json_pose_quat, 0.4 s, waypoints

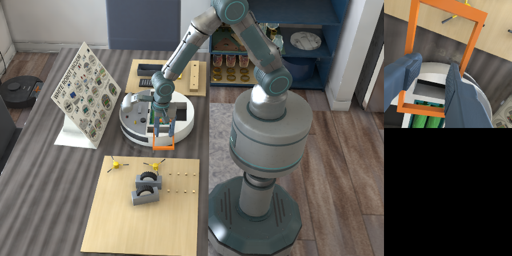R 475 149 868, 10 1 -100, 99 5 10, 41. Base. Camera 338 1475 2103, 0 -74 -67, -100 -2 2
{"arm": {"position": [0.475, 0.149, 0.868], "rotation": [0.031, 0.689, 0.723, 0.038], "gripper": 0.041}, "base": [0.000, 0.000, 0.000]}

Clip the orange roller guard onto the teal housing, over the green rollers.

{"arm": {"position": [0.493, 0.031, 0.868], "rotation": [0.034, 0.692, 0.720, 0.032], "gripper": 0.044}}
